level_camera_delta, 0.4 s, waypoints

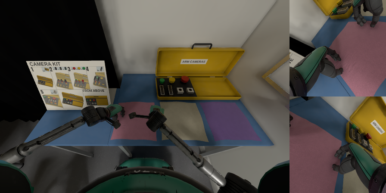R 47 538 262, 0 100 2, 18 -1 98, 26, tips 15 26 125, 24 67 125, 6 68 125, -10 40 66, -22 39 60. L -151 539 262, 1 100 -1, -42 -1 -91, 29, tips 15 -25 125, 23 -65 125, 6 -75 125, -10 -40 66, -21 -39 59. Base. Head 0 46. Camera 1314, 0 78 62, 100 0 0

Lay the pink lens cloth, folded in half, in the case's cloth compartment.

R500500500500500500487t500508500i500494500m500494500r500500500l500500500 L499503499499500500490t500493500i500508500m499500500r500500499l500500500 B500500500
